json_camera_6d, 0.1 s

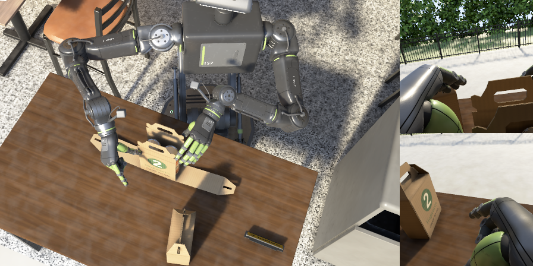R -223 114 1417, 61 56 56, -31 82 -48, 71, tips 16 -12 123, 16 106 124, 6 43 74, -10 40 66, -22 40 59. L -62 47 1400, -64 62 46, 5 -56 83, 96, tips 16 11 123, 21 -104 125, 4 -106 125, -13 -107 122, -28 -104 102. Base. Camera 1511, 5 -44 -90
{"right": {"position": [-0.223, 0.114, 1.417], "rotation": [0.729, -0.118, -0.675, -0.309, 0.822, -0.477], "gripper": 0.071, "thumb": [0.016, -0.012, 0.123], "index": [0.016, 0.106, 0.124], "middle": [0.006, 0.043, 0.074], "ring": [-0.010, 0.040, 0.066], "little": [-0.022, 0.040, 0.059]}, "left": {"position": [-0.062, 0.047, 1.400], "rotation": [-0.765, -0.551, -0.333, 0.045, -0.562, 0.826], "gripper": 0.096, "thumb": [0.016, 0.011, 0.123], "index": [0.021, -0.104, 0.125], "middle": [0.004, -0.106, 0.125], "ring": [-0.013, -0.107, 0.122], "little": [-0.028, -0.104, 0.102]}, "base": [0.000, 0.000, 0.000]}

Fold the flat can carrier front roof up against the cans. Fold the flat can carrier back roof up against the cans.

{"right": {"position": [-0.224, 0.114, 1.417], "rotation": [0.729, -0.118, -0.674, -0.309, 0.823, -0.478], "gripper": 0.073, "thumb": [0.017, -0.013, 0.122], "index": [0.016, 0.106, 0.124], "middle": [0.006, 0.044, 0.073], "ring": [-0.010, 0.040, 0.066], "little": [-0.022, 0.040, 0.059]}, "left": {"position": [-0.062, 0.047, 1.401], "rotation": [-0.765, -0.552, -0.332, 0.046, -0.561, 0.827], "gripper": 0.096, "thumb": [0.016, 0.007, 0.123], "index": [0.020, -0.106, 0.125], "middle": [0.004, -0.105, 0.125], "ring": [-0.013, -0.107, 0.122], "little": [-0.028, -0.105, 0.102]}, "base": [0.000, 0.000, 0.000]}
